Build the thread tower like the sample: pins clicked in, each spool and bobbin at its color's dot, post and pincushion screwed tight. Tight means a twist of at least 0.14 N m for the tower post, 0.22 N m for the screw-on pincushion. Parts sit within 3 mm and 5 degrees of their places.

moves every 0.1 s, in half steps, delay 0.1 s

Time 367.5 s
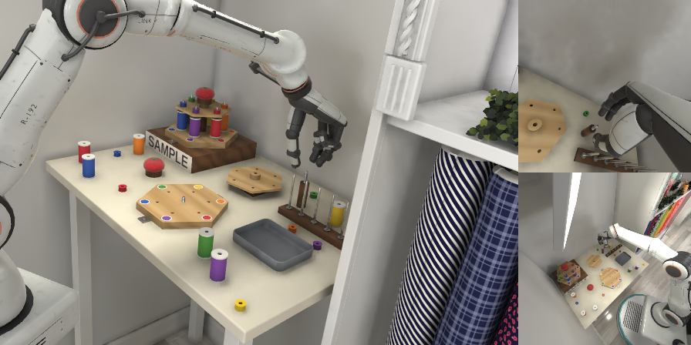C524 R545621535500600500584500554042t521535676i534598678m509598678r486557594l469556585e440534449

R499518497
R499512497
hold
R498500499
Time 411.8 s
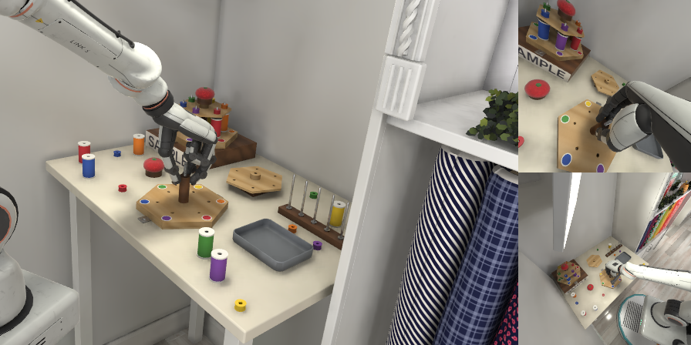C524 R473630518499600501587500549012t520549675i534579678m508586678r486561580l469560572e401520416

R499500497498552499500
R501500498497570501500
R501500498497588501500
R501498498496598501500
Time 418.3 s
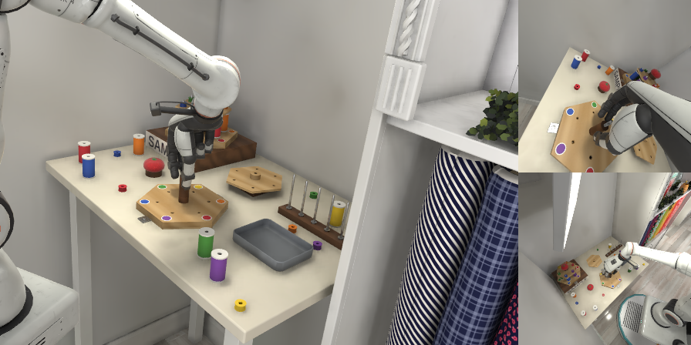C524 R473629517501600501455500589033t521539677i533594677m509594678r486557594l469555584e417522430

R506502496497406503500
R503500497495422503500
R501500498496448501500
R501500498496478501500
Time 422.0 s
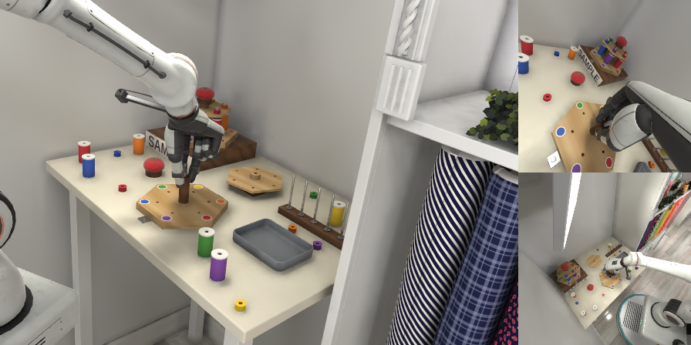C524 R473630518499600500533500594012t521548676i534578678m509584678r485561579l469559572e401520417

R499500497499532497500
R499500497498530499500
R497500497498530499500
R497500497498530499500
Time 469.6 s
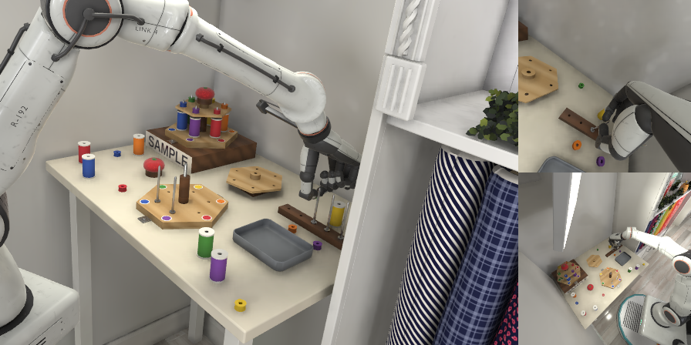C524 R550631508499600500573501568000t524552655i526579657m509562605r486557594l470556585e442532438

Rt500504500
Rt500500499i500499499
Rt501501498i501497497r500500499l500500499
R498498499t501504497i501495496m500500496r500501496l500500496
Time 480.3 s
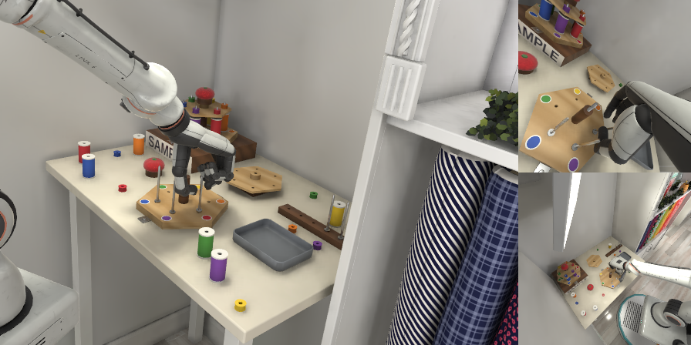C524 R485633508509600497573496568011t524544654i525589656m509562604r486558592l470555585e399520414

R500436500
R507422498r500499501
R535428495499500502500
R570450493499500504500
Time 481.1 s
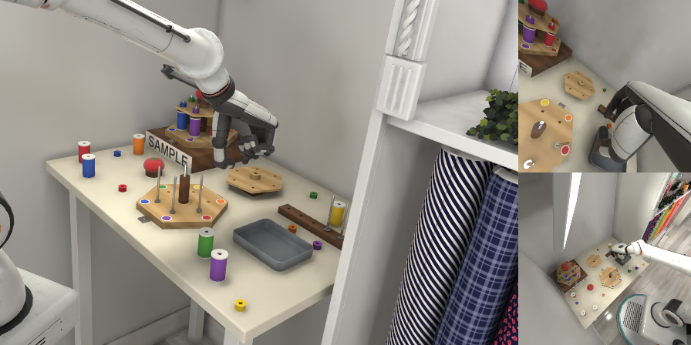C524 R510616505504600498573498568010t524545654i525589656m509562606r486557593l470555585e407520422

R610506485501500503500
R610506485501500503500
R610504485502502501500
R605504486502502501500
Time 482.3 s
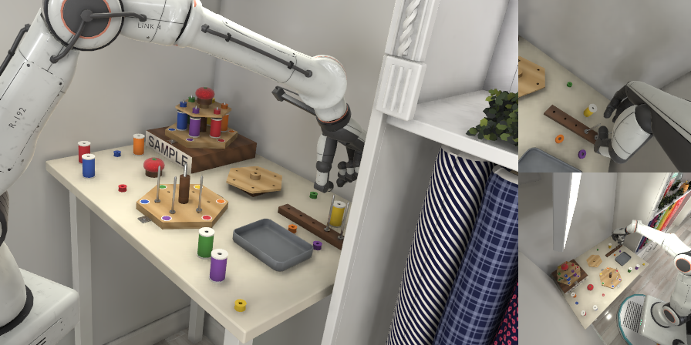C524 R558621500500600499573501568010t524545654i525589656m509562606r486557593l470555585e443532435

hold
hold
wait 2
R496498499
R494496500
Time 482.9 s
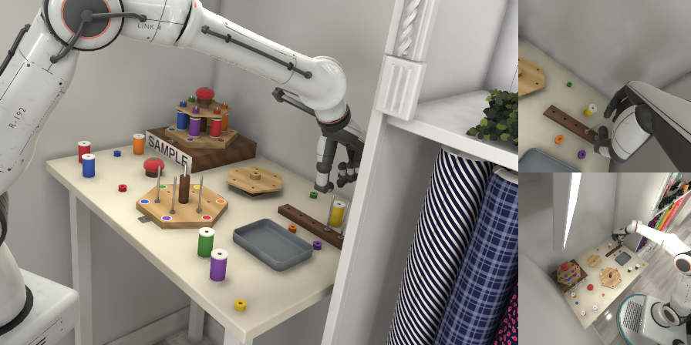C524 R558621500500600500573500568010t524545654i525589656m509562606r486557593l470555585e443532435

hold
hold
hold
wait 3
R498516499t501504500i500496500
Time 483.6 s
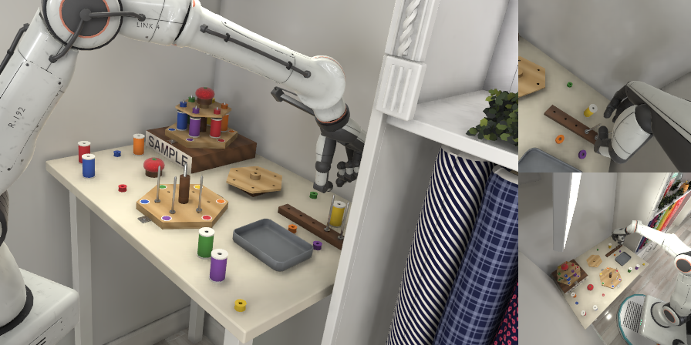C524 R557621500500600500573500568010t524545654i525589656m509562606r486557593l470555585e443531435

R500532500
R499540502t500504500i500496500
R499538502t500503500i500496500
R497530501i500496500
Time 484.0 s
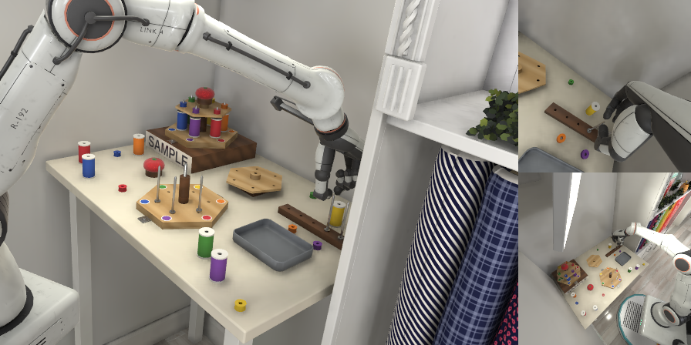C524 R557628501500600499573500568003t524549654i525585656m509562606r486557593l470555585e445533436

R498520499t500503500i500496500
R498506499t500503500i501496500
Rt500503500i501496500
Rt500504500i501496500
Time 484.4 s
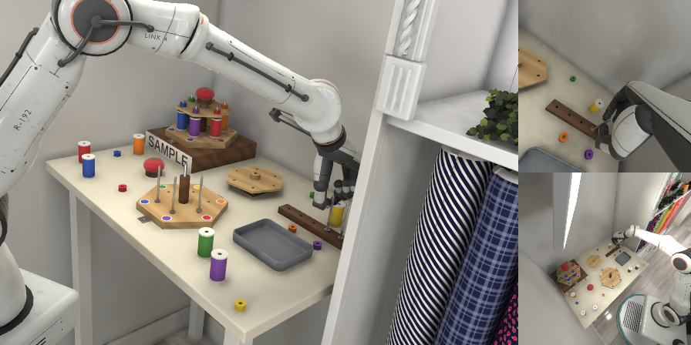C524 R557632501500600500573500568000t524552655i526580657m509562606r486557593l470555585e446533436

Rt500504500i500496500
Rt500504500i500496500
Rt500500499i500499499m499500499l500500499
Rt501502498i501496497m500500496r500501497l500501497
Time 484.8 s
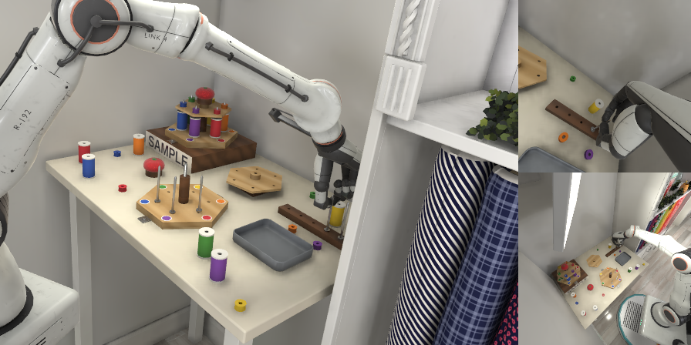C524 R557632501500600500573500568000t524555655i526577658m509562606r486557593l470555585e446533436

Rt501504496i501495496m500499495r500500496l501500496
R498496499t501505497m500500495r500500496l501501496
R494482500t501506498i501495498m500500495r500500496l501501496
R487468502t500503499i500497499m500500496r500500496l501501496
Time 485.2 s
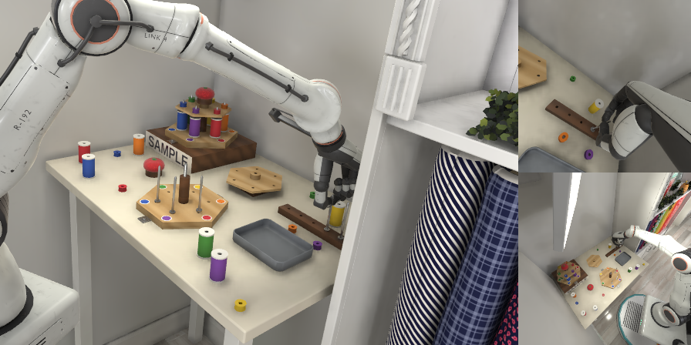C524 R557632501500600500573500568000t525555654i527577656m509562600r486557589l470556580e445533436

R457466509503500499500t500502499i500498499m500500496r500501496l500501497
R427474518503500499500m500500496r499501496l500501497
R405480526503500497500m500501497
R397484527503500497500t500503499i500497498m500501498r499502498
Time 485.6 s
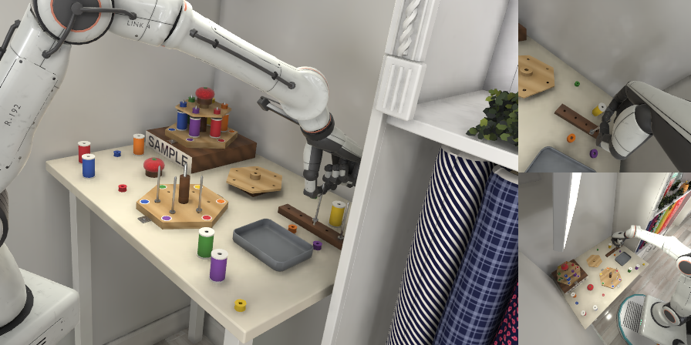C524 R547626504502600501573498568000t524555654i526577656m509562594r486558584l470558576e433527434

R392488528503500497500i501496498m500501498r500502498l500501498
R392488528503500497500t501504499m500501497r500502498
R394488529503500499500t501505498i501495498r500502498l500501498
R396488529503500499500m500501498r499501498
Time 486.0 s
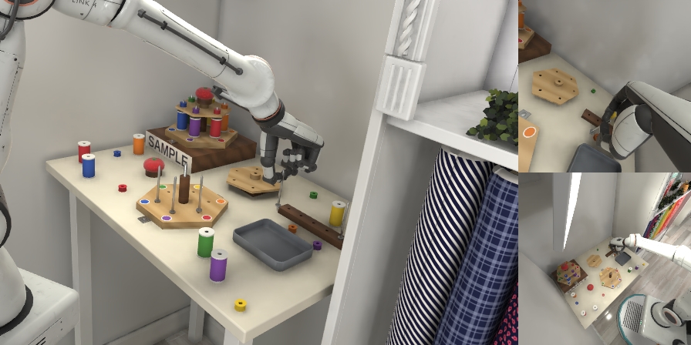C524 R524623510506600504574493567000t524555654i527576656m509563591r486560581l469559574e416522428

R396490529503498499500t501505498i501494497
R396492529503498499500t501506498r500501499
R407496527
R422502521502500501500
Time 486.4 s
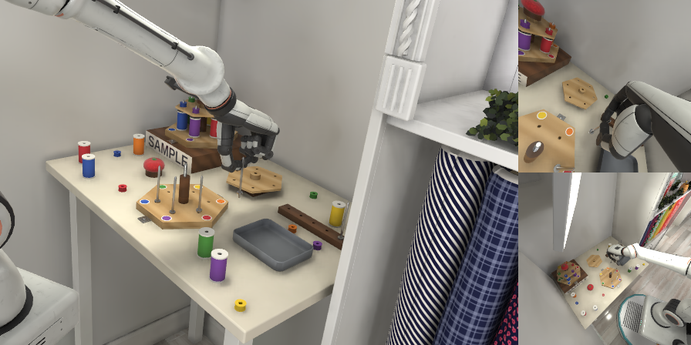C524 R504621516508600506573490567000t524555654i527576656m509564590r485561580l469560573e406520422

R438512518
R453518514501498503500
R474522508501498503500
R491520503
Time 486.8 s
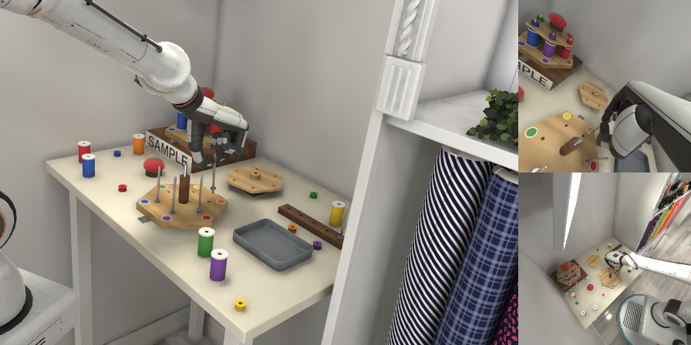C524 R489624520509599507573489568000t524555654i527576656m509564590r486561580l469560573e401520417

Rt501505498i501495497m500500499l500500499
R498502499t500503499i500497499
Rt500502499m500499502r500499501l501499501
Rm500499503r500499502l501499502
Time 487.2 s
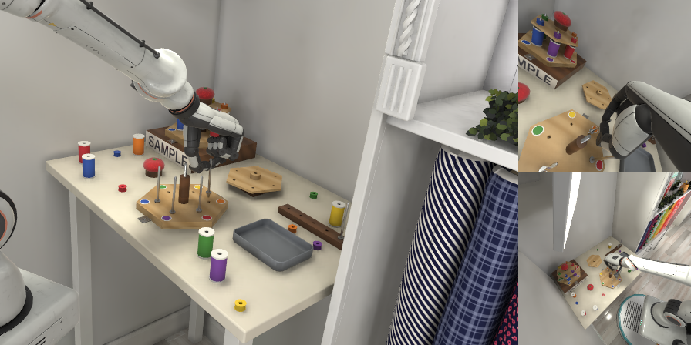C524 R488626520508599507573489568000t524555654i526576657m509564589r486561580l468560572e402520418

Rm500499503r500499502l501499502
Rm500500502r500499502
R503500499i501497498l501500501
R504500499t501503499i501496498
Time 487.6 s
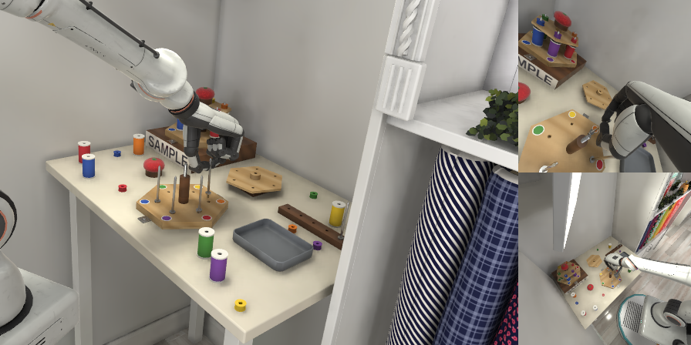C524 R488626520508599507573489568000t524555654i526577657m509563592r486560582l469558574e402520418

R503500499r499500499
Rm500500499r499501499
Rt500504499l500500499
Rr500501499
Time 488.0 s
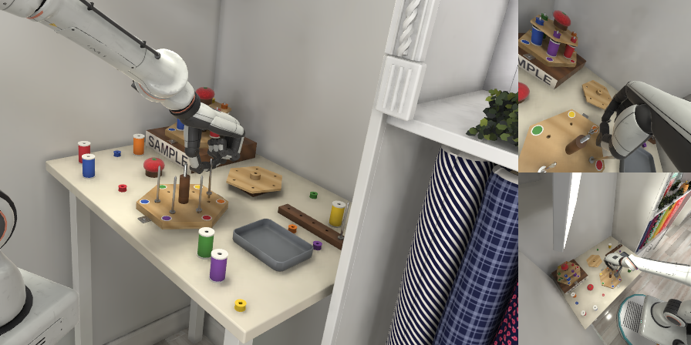C524 R489626520508599507573489568000t524555654i527576657m509563592r485560582l469558575e402520418

Rm500500499r500501498
Rt501504498i501496498m500501498l501501499
hold
Ri501495497r500500499l500501499
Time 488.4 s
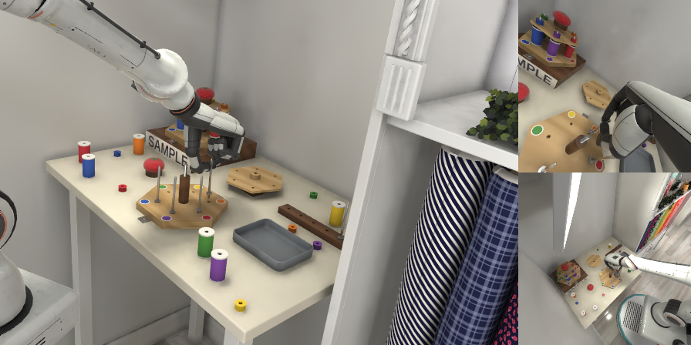C524 R489626520508599507573489568000t524555655i527576657m509564590r486561581l469559573e402520418

Rm500500499
Rr500500499
hold
R502502501498500499500
R505506504493500502500
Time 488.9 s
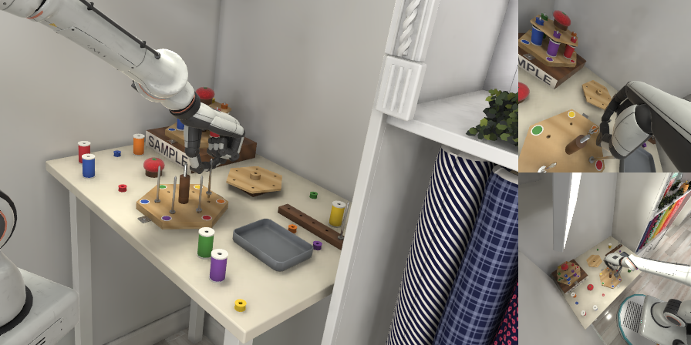C524 R489626520508599507573490568000t524555654i527576657m509564589r486561580l468560572e402520418

R505508504493500502500
R503506503496500501500
R500506500
R498508499
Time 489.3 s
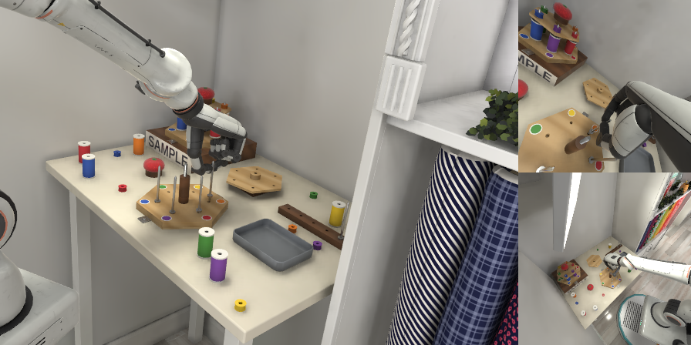C524 R490628521507600503573493568000t524555654i527576657m509564589r486561580l468560572e404520421

R499508497
R499508497
R499508497
Rt501505498i500495497
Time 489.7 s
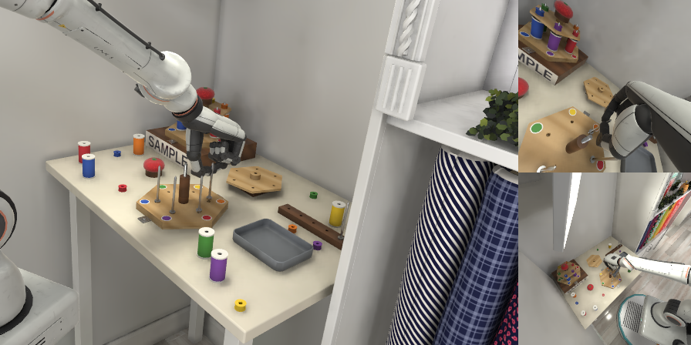C524 R490629521507600503573493568000t524555654i527576656m509564589r486561580l468560572e405520421

R500506500t501506498i500494497
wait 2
R499506497t502509496i502491495
R499508497t502510496i502490495
R499512497
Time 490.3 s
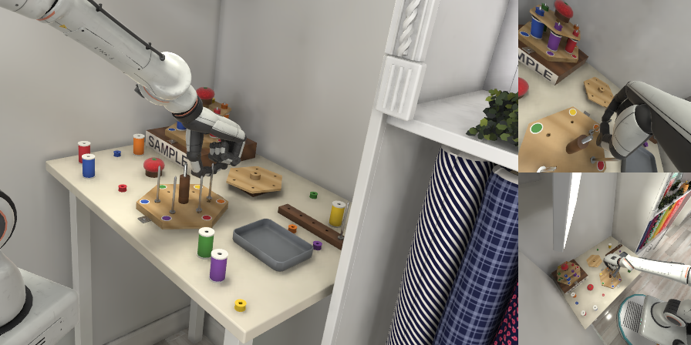C524 R490630521507600503573493568000t524555654i526576656m509564589r486561580l468560572e405520422

R499514497
hold
hold
R499508497
R499504497
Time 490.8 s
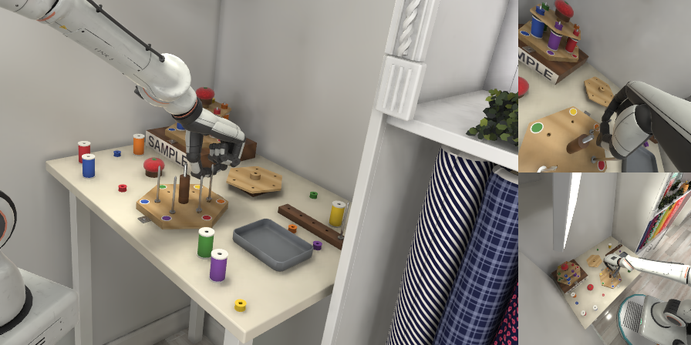C524 R490630521507600503573492568000t524555654i527576656m509564589r486561580l468560572e405520422

R501504498
hold
hold
hold
R499500497
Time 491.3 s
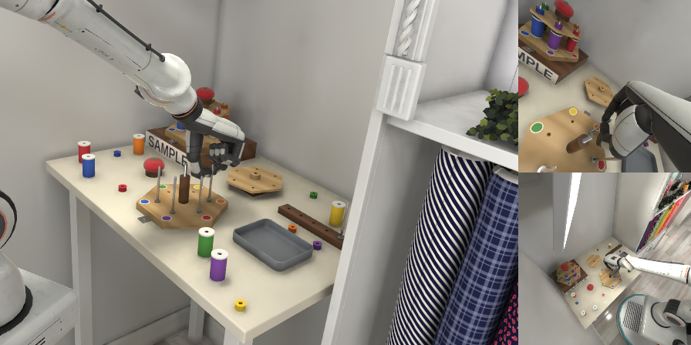C524 R490630521507600503573493568000t524555654i527576656m509564589r486561580l468560572e405520422

R499498497
R500498500
R500498500t502506497i501493496r500501499
Rt502504499i501496498
hold
Rt501503499i501497499
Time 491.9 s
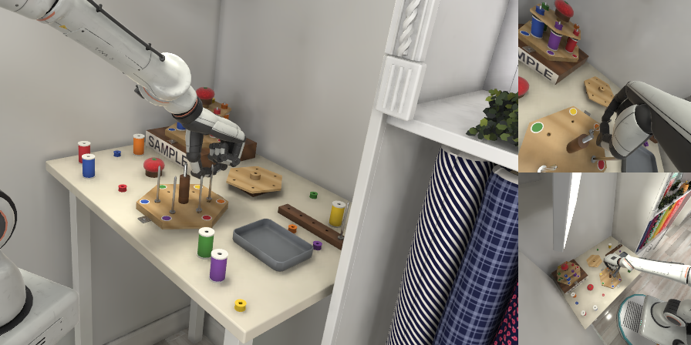C524 R490630521507600503573493568000t524555655i527576657m509564589r486561579l468560572e405520422

Rt500501499i500499499
R501502498t499499500i499500500
Ri499501500
Rt500498500i500502500
R500500500t500497500i500503500
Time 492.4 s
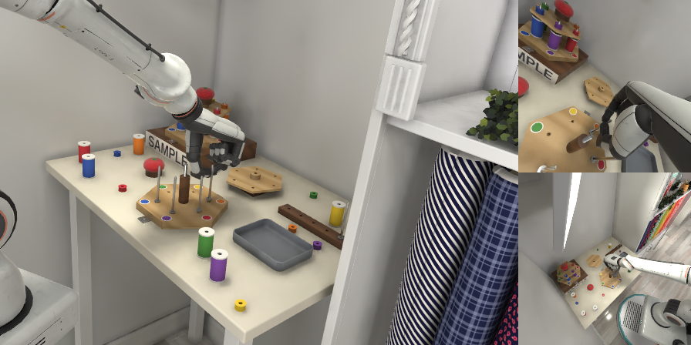C524 R490630521507600503573493568000t524554655i526577657m509564589r486562579l468560572e405520422

Rt500494500i499507500m500499502r500499502l500499502
Rt500492500i498509500m500499508r500500505l500500504
Ri499507500m500497510r500499506l501498505
R501486498m499499510r500495506l502497508
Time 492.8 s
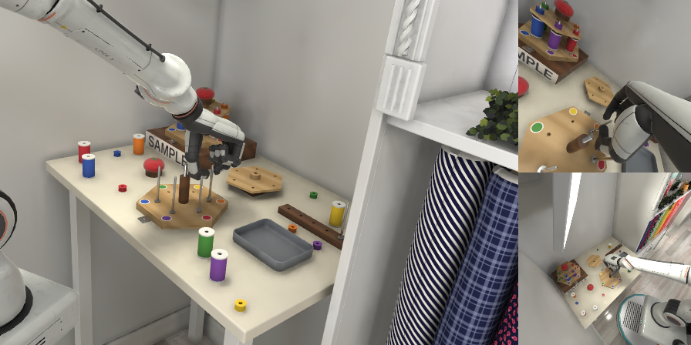C524 R490630521507600503573493568007t524546655i525587657m509562597r486561584l468559576e405520422

R501468498m499500508r500497508
R515452492m500500503l501498504
R534442486499500502500m500501503r500500503l500500502
R560446477499500504500r500500502l500500502
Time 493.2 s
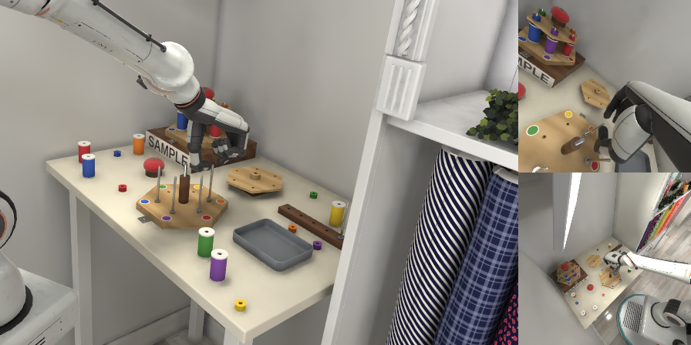C524 R493621519507600503573493568009t524545655i525588657m509561603r486557592l470555583e403520419

R582464468r500500502
R598482462499502504500m500500501
R601496461
R601502459497500501500
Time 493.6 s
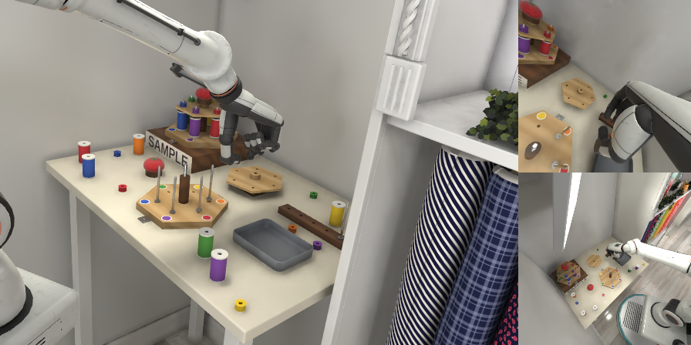C524 R510616513503600503574496568009t524545655i525588657m509562605r486557594l469556584e408520423

R602504457
R601504459498500499500
R601504459498502499500
R599504461497502501500
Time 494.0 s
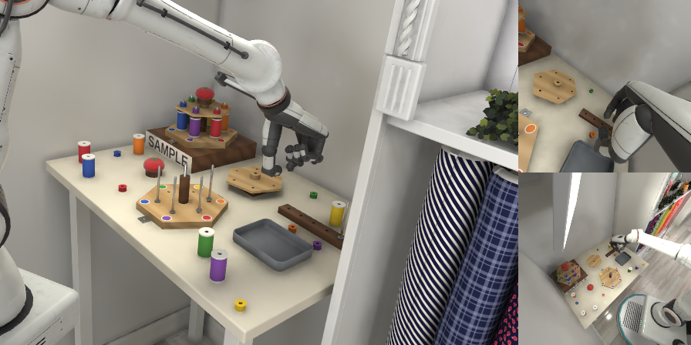C524 R535617504501600501573498568009t524545655i525588657m509562605r486557594l469556584e425524430

R595502461
R589504466498500499500
R577504470
R565506475
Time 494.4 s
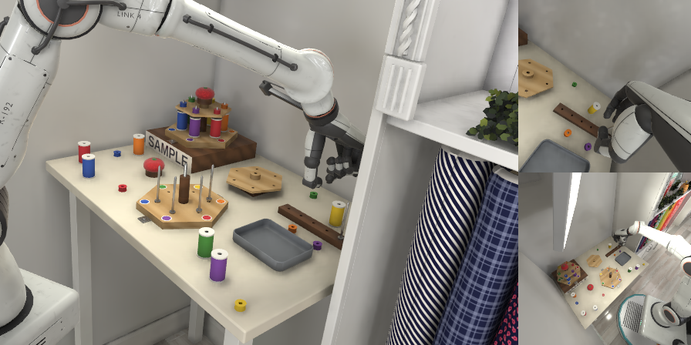C524 R553619497499600500573501568009t524545655i525588657m509562605r486557594l469556584e437528432

R551506479501500498500
R535508484
R522508490
R508506496
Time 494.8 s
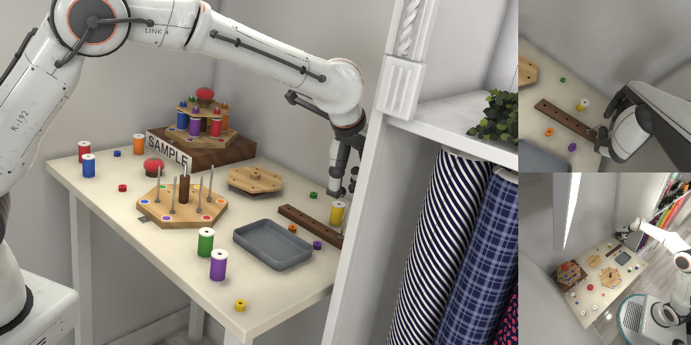C524 R563621493499600500573501568009t524545655i525588657m509562605r486557594l469556584e446533433

hold
R498498499
hold
hold
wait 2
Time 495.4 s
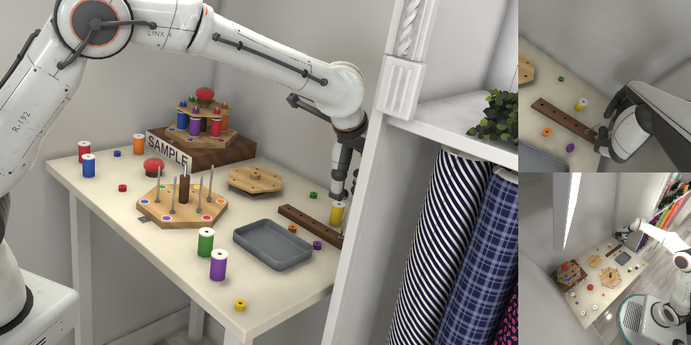C524 R564621493500600500573500568009t524545655i525588657m509562605r486557594l469556584e447534433

R494496498
hold
hold
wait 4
R499514502t501505500i501494500
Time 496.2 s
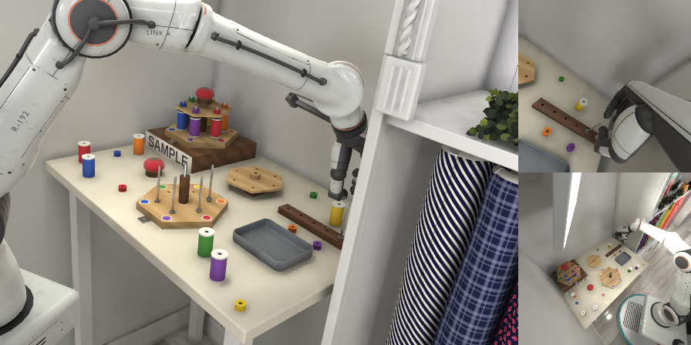C524 R564621493500600500573500568009t524545655i525588657m509562605r486557594l469556584e447533433

R499532504
R499542504t500504500i500494500
R499538504t500503500i500494500
R497528501i501494500
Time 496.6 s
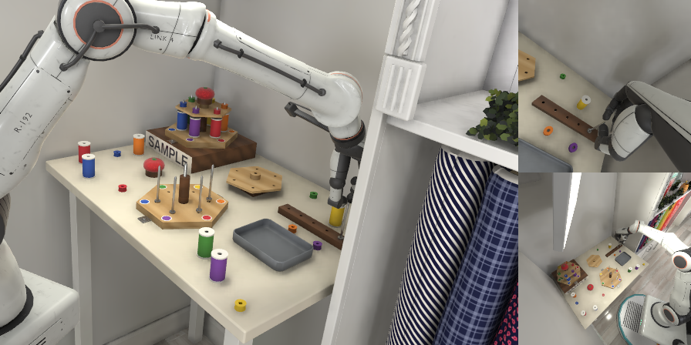C524 R564627493500600500573500568002t525549655i526583657m509562605r486557594l469556584e448535434

R498518499t500503500i501494499
R498508499t500504500i501495499
Rt500504500
Rt500500499i499500500
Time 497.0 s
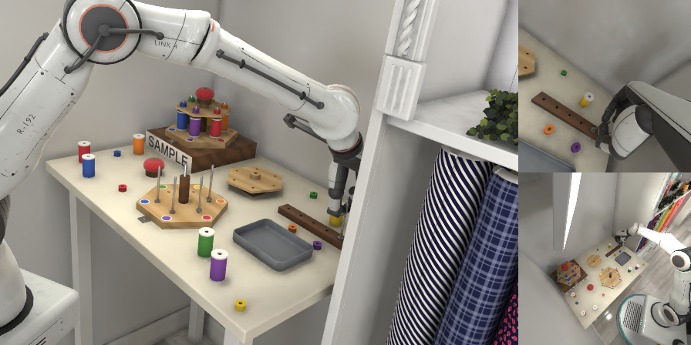C524 R564632494500600500573500568000t525553655i527576657m509562605r486557594l469556584e450535435

Rt500501498i500497498m500500499r500500499
Rt501504498i501495497m500500496r500500496l501500497
Rt501506497i502493496m500500495l501501496
Ri501494497m500500495r500500496
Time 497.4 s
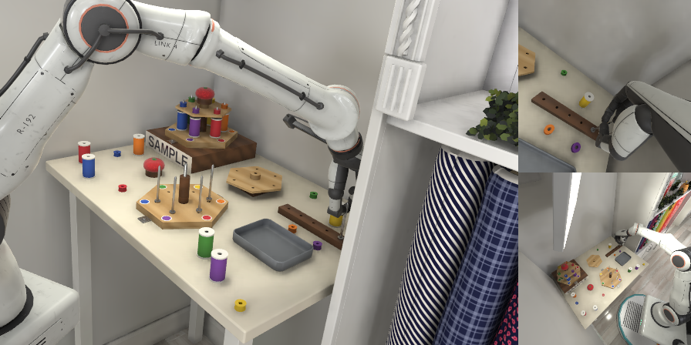C524 R564632494500600500573500568000t525553654i527575657m509562603r486557592l470556584e450535435

Rt500506498i501493497m500500495r500500496l501501496
R496494499t499503499i500496498m500500496r500500496
R494482500t499502499i500497498m500500496r500501496l500501497
R486468504m500501496r500501497l500501497
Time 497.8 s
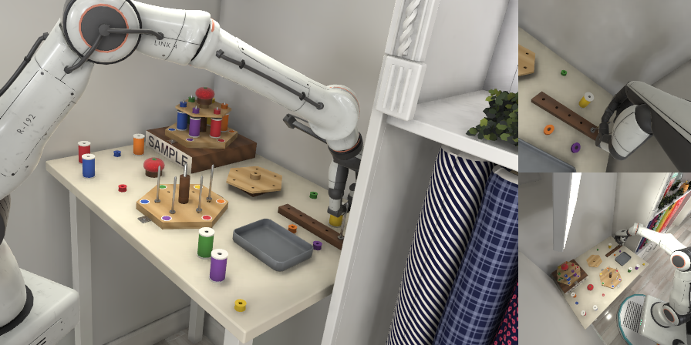C524 R564632494500600500573500568000t525554654i527575657m509562597r486557587l470557578e450535435

R459466516r499501497
R429472530501500498500r499502498
R410478538503500497500t501503499
R400482541t501504499i501496498
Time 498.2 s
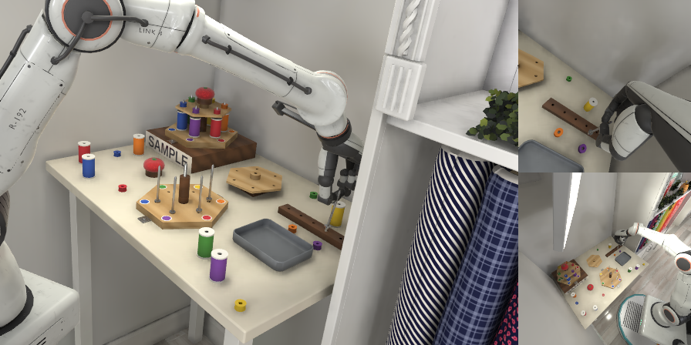C524 R556626497501600501573499568000t524554654i526575656m509563593r486559583l469558575e442531434

R399486541503500499500m500500498r500501498l500501498
R398486543503500499500t501505498i501495497m500501497r500501497
R400486543503500499500i501494497l500501498
R397486545t501506497r500501498
